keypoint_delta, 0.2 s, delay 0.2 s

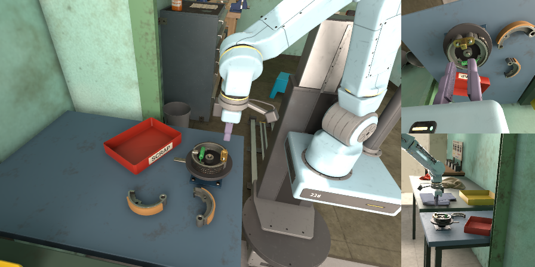R 87 342 449, -1 100 0, -15 0 -99, 20. Camera 1273, 3 61 79, 100 -6 0

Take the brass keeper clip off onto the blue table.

R499505501501500500501500500
